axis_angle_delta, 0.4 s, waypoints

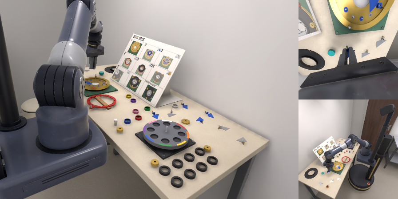R 410 551 76, -3 12 -99, -98 -19 0, 8. Base. Camera -108 -571 468, 59 68 -43, 78 -62 9

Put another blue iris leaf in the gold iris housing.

position: -3.4 -12.7 0.8; rotation: 0.00 0.04 -1.00 7.9; gripper: 0.0
base: 0.0 0.0 0.0
